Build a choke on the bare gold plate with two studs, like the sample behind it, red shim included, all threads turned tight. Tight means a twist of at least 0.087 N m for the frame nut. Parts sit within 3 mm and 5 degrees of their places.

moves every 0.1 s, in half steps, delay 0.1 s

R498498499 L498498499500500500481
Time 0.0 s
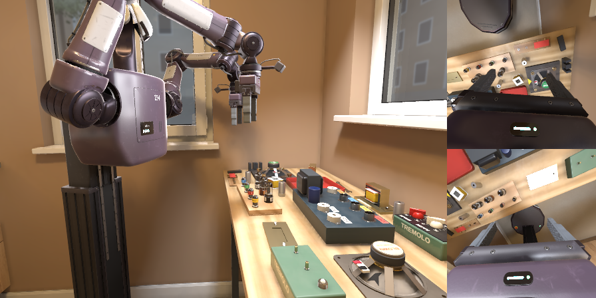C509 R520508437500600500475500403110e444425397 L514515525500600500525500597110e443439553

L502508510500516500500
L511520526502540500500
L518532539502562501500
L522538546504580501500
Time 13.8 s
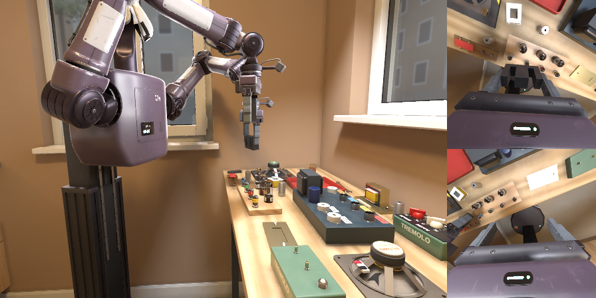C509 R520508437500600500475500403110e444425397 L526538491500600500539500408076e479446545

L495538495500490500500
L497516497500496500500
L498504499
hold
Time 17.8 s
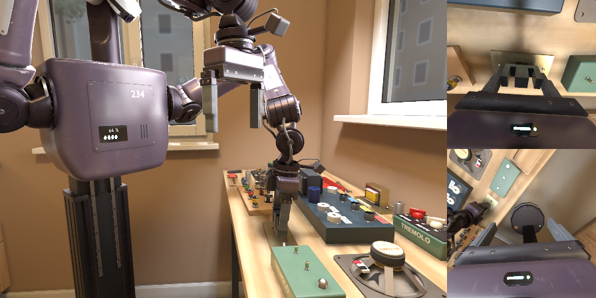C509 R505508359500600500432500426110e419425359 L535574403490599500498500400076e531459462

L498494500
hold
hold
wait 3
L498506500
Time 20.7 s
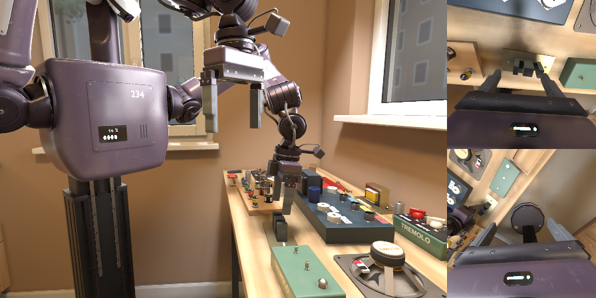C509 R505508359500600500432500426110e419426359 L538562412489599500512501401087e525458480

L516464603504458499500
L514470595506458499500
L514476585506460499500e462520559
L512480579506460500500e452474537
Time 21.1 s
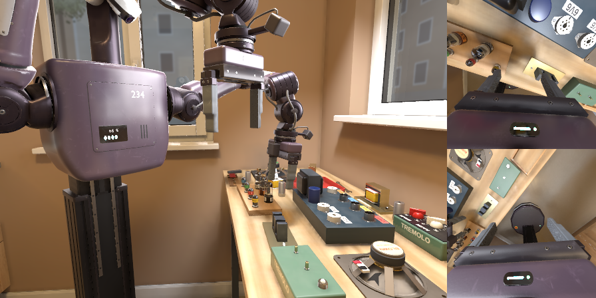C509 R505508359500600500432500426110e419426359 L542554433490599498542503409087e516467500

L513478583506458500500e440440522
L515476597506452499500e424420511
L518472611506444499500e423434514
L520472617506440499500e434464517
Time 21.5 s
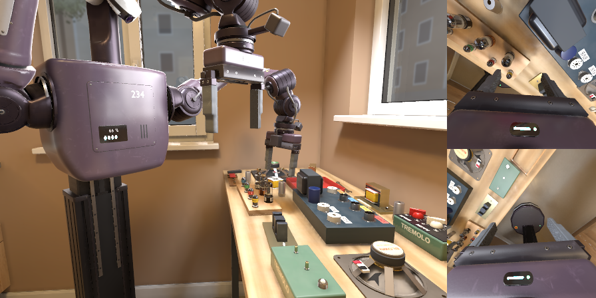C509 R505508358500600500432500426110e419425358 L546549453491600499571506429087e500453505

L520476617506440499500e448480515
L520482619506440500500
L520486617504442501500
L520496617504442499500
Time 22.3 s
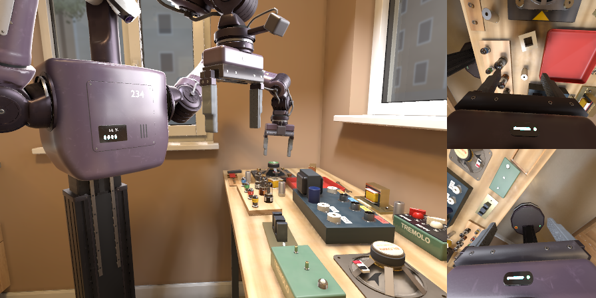C509 R505508359500600500432500426110e420426358 L555550504492600497599508510087e490453511

L506594546504464499500
L502584522502474500500
L499562504502486500500
L497536497502494500500
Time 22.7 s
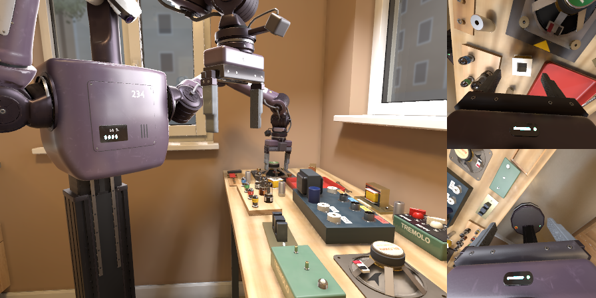C509 R505508359500600500432500426110e420426358 L556568513493600497594508534087e495462514

L496516499
L496506499
hold
hold
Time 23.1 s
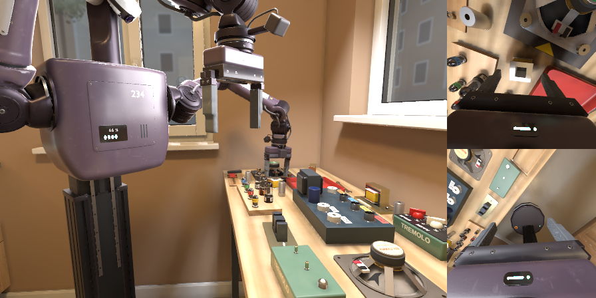C509 R505508359500600500432500426110e420425358 L556572513493600497593507536087e496463514

hold
hold
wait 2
L494516500500500498479
L492534500
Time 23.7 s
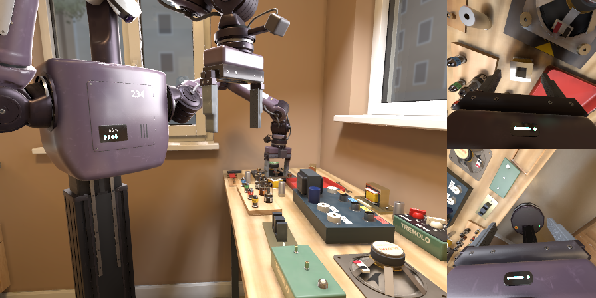C509 R505508359500600500432500426110e420425358 L556574513494600497593507535087e496464514

L494530500
L498518499
L498506499502500500500
hold
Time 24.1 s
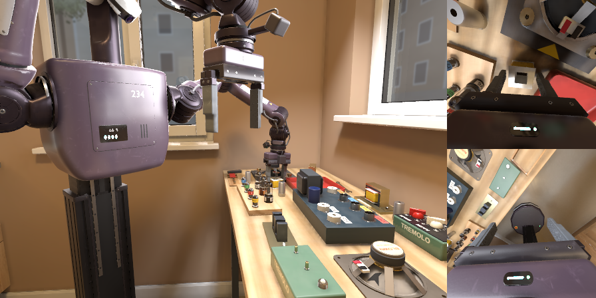C509 R505508359500600500432500426110e420426358 L556579513494600497593507536066e497466514

hold
hold
hold
L498500500500500500497
hold
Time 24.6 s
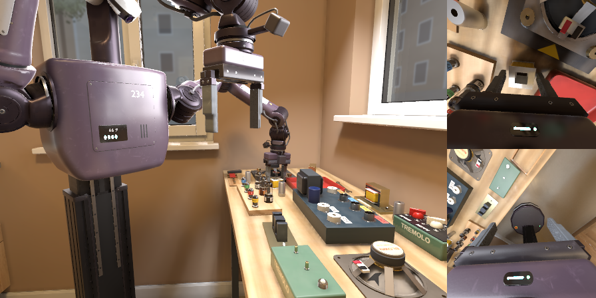C509 R505508359500600500432500426110e420426358 L556579513494600498593507536066e497466514

L498498499
hold
L496498499500500500497
L496498501
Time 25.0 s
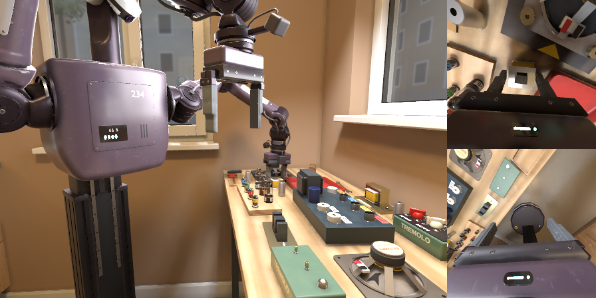C509 R505508359500600500432500426110e420426358 L555579513493600498593507536061e497466514

L498498500500500498497
hold
L498498499500500500497
hold
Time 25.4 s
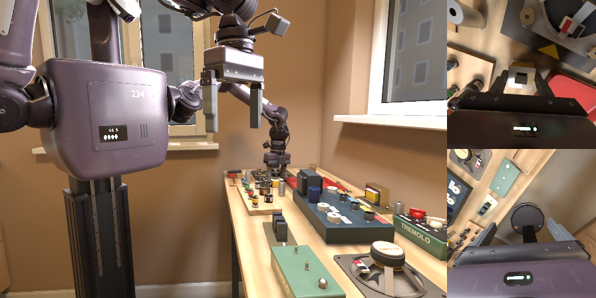C509 R505508359500600500432500426110e420426358 L556579513494600498593506536055e497466514

L496498501500500500497
hold
L496498501500500500497
hold
L498492499
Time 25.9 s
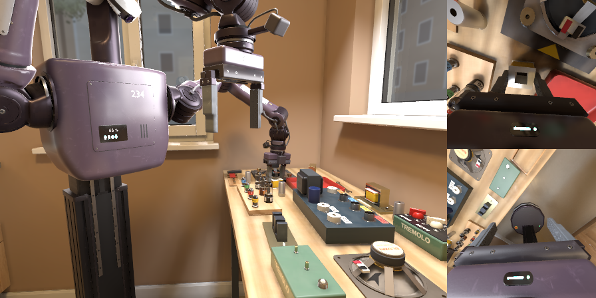C509 R505508359500600500432500426110e420426358 L555579513494600498593507535053e497466514

L498470499
L497442495500502500500
L492414477500506500500
L489398455500508500500
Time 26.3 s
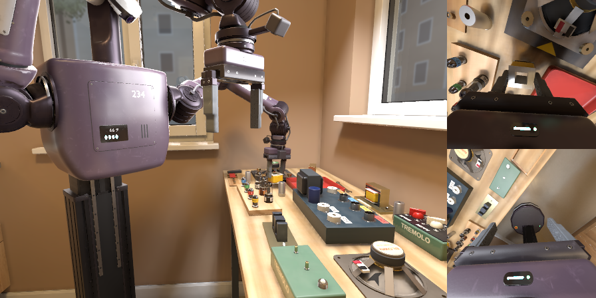C509 R505508359500600500432500426110e419425358 L555568511494600498594507533053e493461514

L484404432500508500500
L479422410500508500500
L477444396500510500500
L477460388500512500500
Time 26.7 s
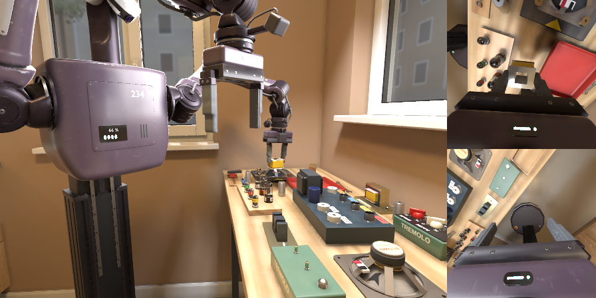C509 R505508359500600500432500426110e420426358 L552551492494600499596506527053e488455512

L476474382498512500500e521488484
L475484378498512500500e532492479
L473490379500512500500e541492473
L473496379500512500500e552498470
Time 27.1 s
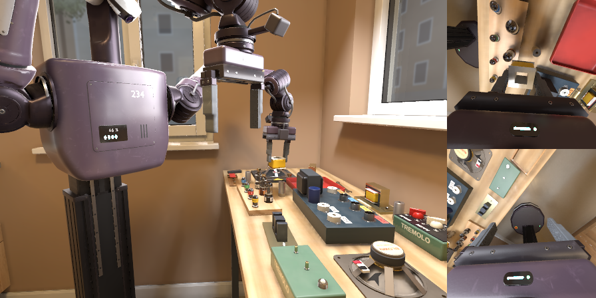C509 R505508359500600500432500426110e420426359 L546547463494600500598506517053e494453508

L475498378498512500500e561502466
L475500378498512500500e564496453
L473502379498512500500e568496441
L473504379498510500500e567496431
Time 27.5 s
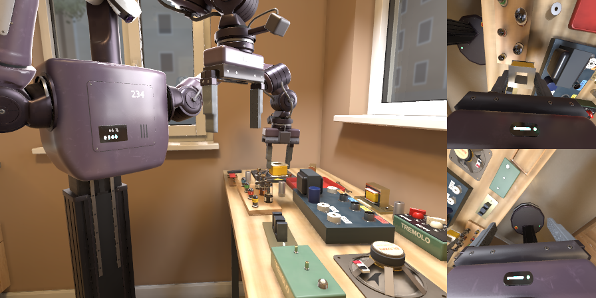C509 R505508359500600500432500426110e420425359 L542548440494600500599506509053e507452498

L475508380498510500500e566494419
L475514380500510500500e560490406
L476524382498508499500e549486392
L476536392498508500500e540490391
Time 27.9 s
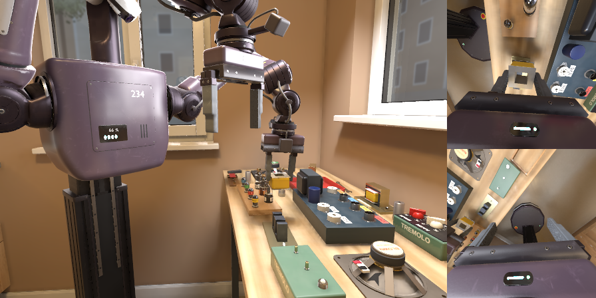C509 R505508359500600500432500426110e420425359 L537552414494600501600506502053e520449478

L483546426498506500500e537510418
L491550463498504500500e537534458
L497538488e525532483
L500520500
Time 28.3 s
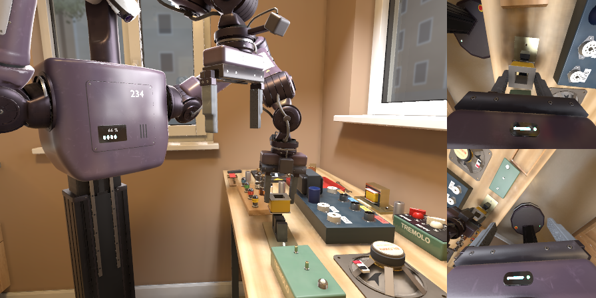C509 R505508359500600500432500426110e419426359 L535562403493600501600507498053e527454467

hold
L498498499
hold
hold
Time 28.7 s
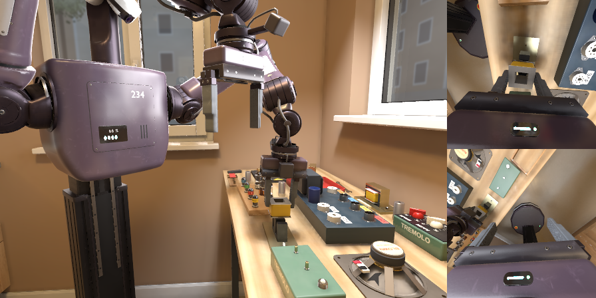C509 R505508359500600500432500426110e419426359 L535563403493600501600507499053e527454466

hold
hold
hold
hold
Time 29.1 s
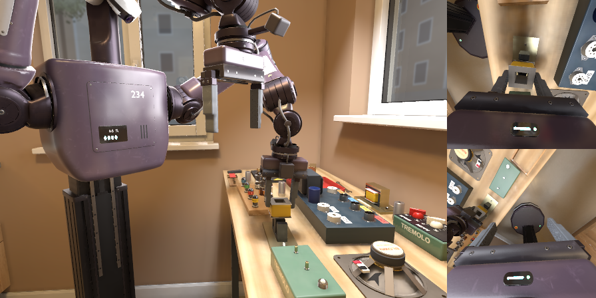C509 R505508359500600500432500426110e419426359 L535563403493600500600507499053e527454466

hold
L498506500500500498500
L498514500
L498514500
L498508500
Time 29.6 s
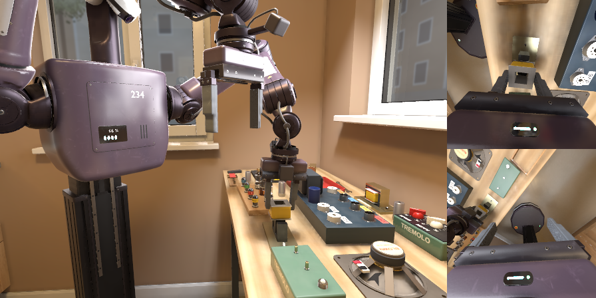C509 R505508359500600500432500426110e419426359 L535565403494600500600506498053e528455466

hold
hold
hold
L496514501
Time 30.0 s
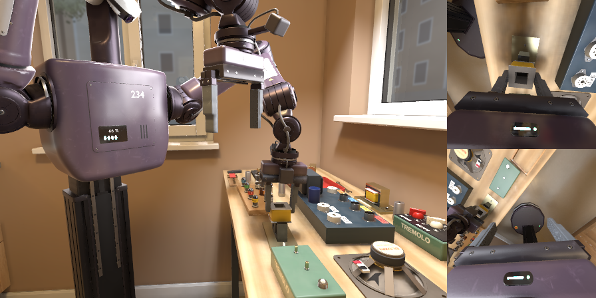C509 R505508359500600500432500426110e419426359 L535566403494600500600506498053e528455465

L498532500
L498534500
L498524500
L496516501
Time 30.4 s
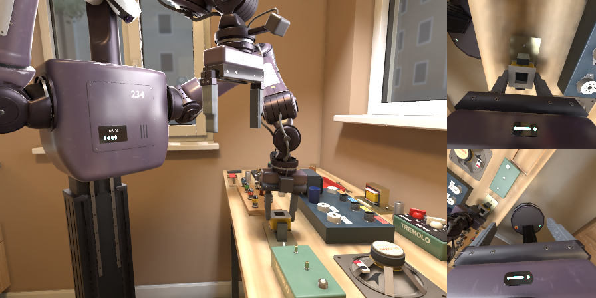C509 R505508359500600500432500426110e419426359 L536573403494600500600506498053e530458463

L496508501
L498502500
hold
hold
hold
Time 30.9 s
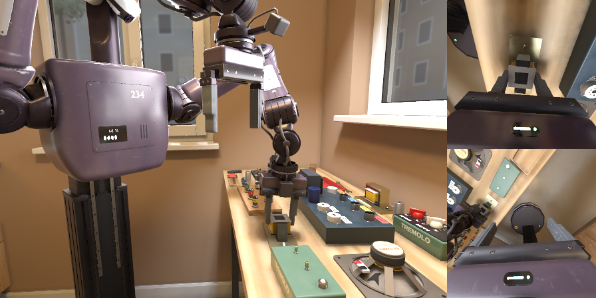C509 R505508359500600500432500426110e419426359 L535575403494600500600506498052e531459462

hold
L498498500500500500511
hold
hold
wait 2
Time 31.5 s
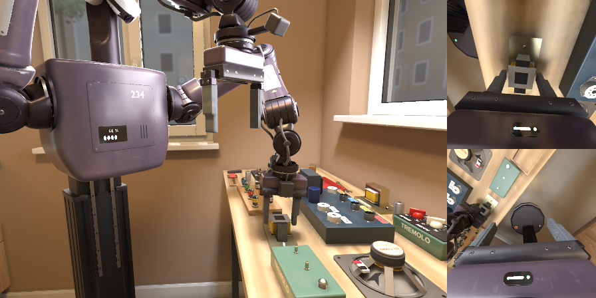C509 R505508359500600500432500426110e419426359 L536575403494600500600506499063e531459462

hold
L498484500
L498460500
L502442522
L506438563501502498500
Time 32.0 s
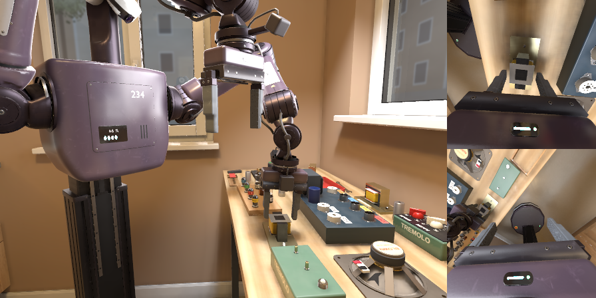C509 R505508358500600500432500426110e419426359 L536567405494600500600506498063e528456467

L508448597501504498500
L511462615500504498500
L510474611500504498500e462552617
L506484594502504500500e464548592
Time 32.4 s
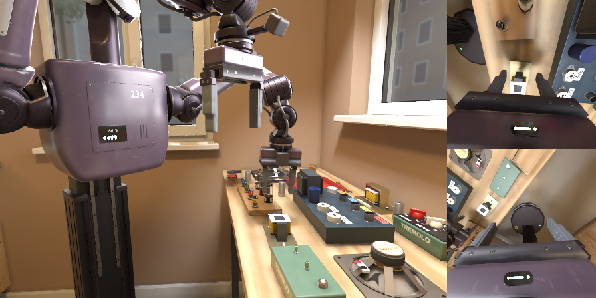C509 R505508359500600500432500426110e420426359 L539558427496600499600504496063e519462493

L504488580502504500500e455504557
L505488583502504500500e438462539
L507486599501506498500e422448534
L509486613501506498500e416456534
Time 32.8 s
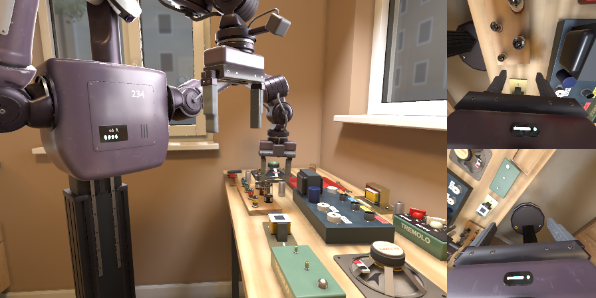C509 R505509358500600500432500426110e419425358 L540556446496600500600504491063e505458504

L511486623501504498500e419466529
L512488625501506498500
L512490625501506498500
L511488623500506498500
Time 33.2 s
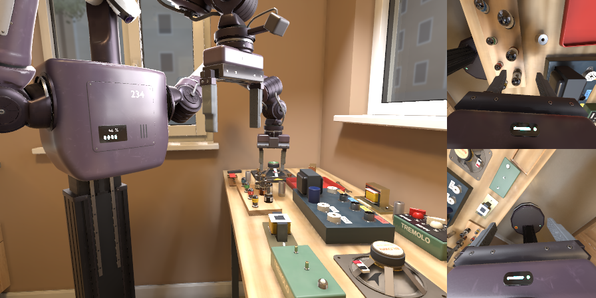C509 R505508359500600500432500426110e420426359 L543554474498600500599502487063e487450509

L511488623500506498500
L511490623501506498500e470492504
L511494623501506498500
L512498625501506498500
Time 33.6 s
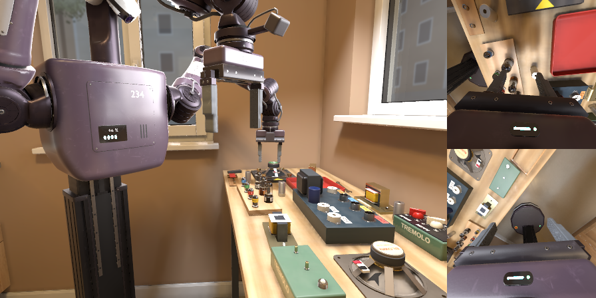C509 R505508359500600500432500426110e420426359 L546552501499600499599501483063e479447509

L512506625501506498500
L511514615
L508526587501502498500
L505532559501502498500
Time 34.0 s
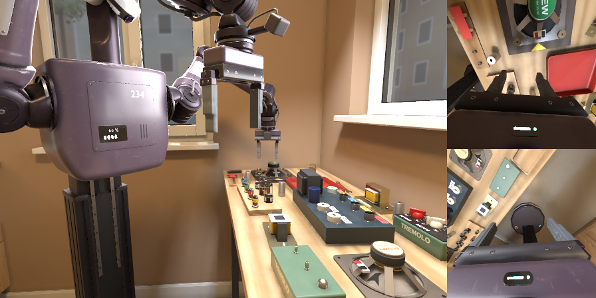C509 R505508359500600500432500426110e420426358 L548556526500600500598500480063e482449510

L501526529
L498514507500502500500
L498506499
L498500499
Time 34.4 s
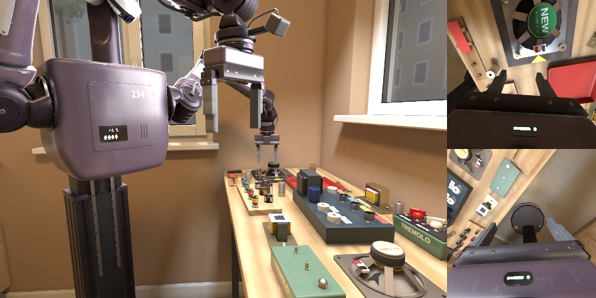C509 R505508359500600500432500426110e420426358 L549560529500600500598500479063e484451511

hold
hold
B500499502
B502491512
B506478528
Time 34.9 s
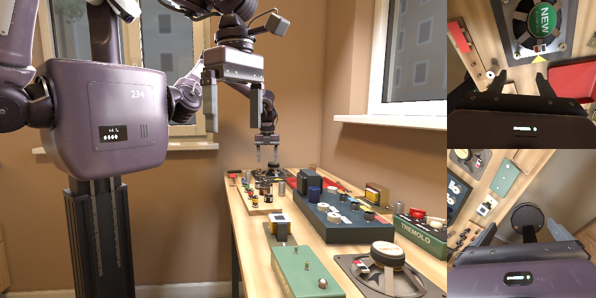C509 R505508359500600500433500426110e420426357 L548560530500600500598500479063e482451511

B510466545
B512458556
B513455560
B512458555
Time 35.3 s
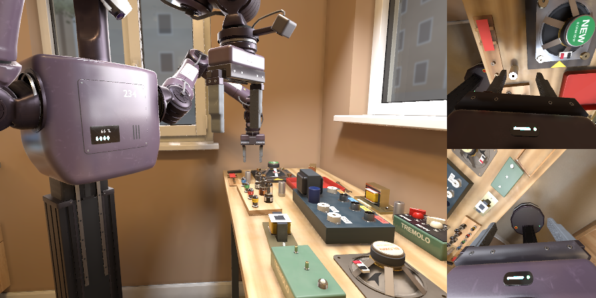C509 R506508357500600500444500417110e422425342 L524559533500600500600500493063e459451504

B510467544
B506480528
hold
hold
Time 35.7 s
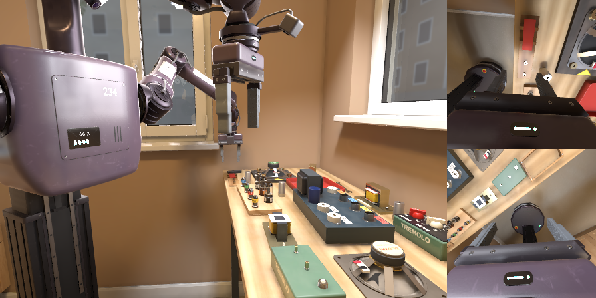C509 R508508356500600500454500411110e426426335 L505559533500600500600500505063e448451499

hold
hold
hold
hold
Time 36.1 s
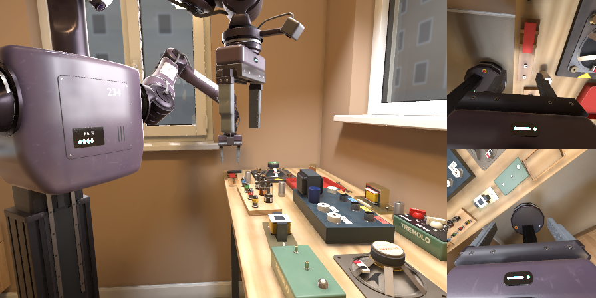C509 R508508358500600500454500411110e425426335 L506560534500600500600500505063e448451499

hold
hold
hold
hold
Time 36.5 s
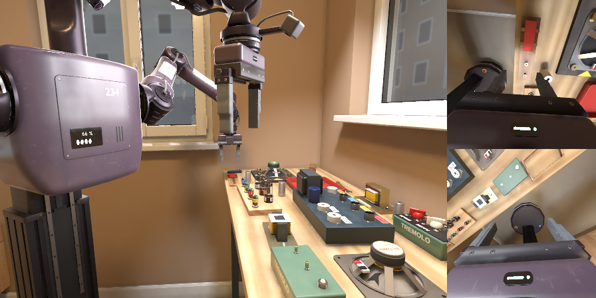C509 R508508357500600500454500411110e425426335 L506560534500600500600500505063e448451499

L503512512500500500497
L508530525
L514550538
L515562544500500500497
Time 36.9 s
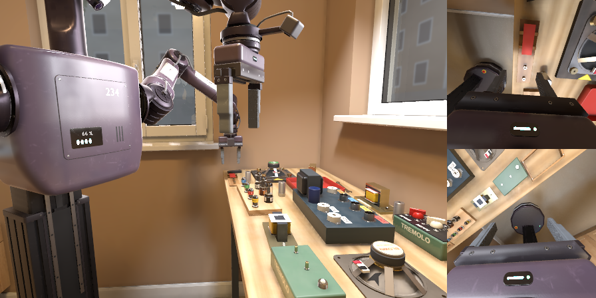C509 R507508357500600500454500411110e425426335 L507565538500600499600500505060e453456502

L510556530
L501542512502500500497
L496524501
L497510497501500498497
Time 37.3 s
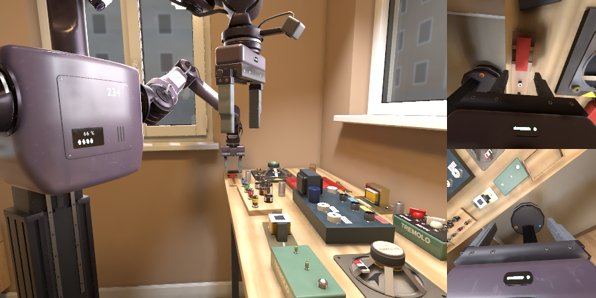C509 R508508358500600500454500411110e425426335 L510576543500600499600500505055e458463504

L498504499
L498500500500500500497
hold
L498498499500500500497
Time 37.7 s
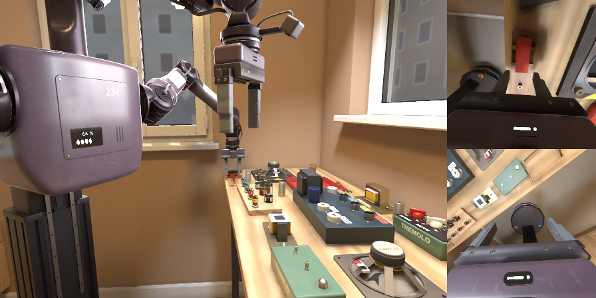C509 R508508357500600500454500411110e425426335 L510577543500600500600500505049e458463505

hold
L498498499500500500497
hold
L498498499500500500497
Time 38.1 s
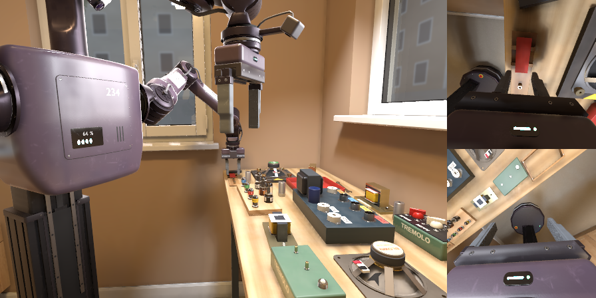C509 R508508357500600500454500411110e425426335 L510577543500600499600500505043e458463505

hold
hold
hold
L498510499501498498500
L498522499
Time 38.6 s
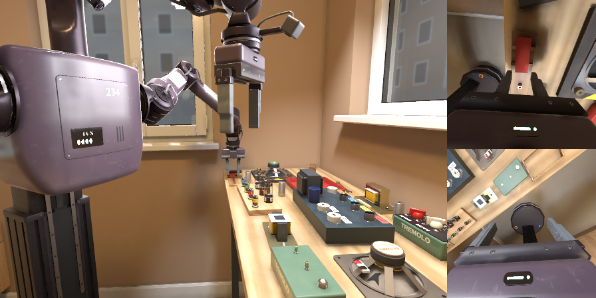C509 R508508357500600500454500411110e425426335 L510578543500600500600500505040e458464505

L497520497
L496512499
hold
L498500499
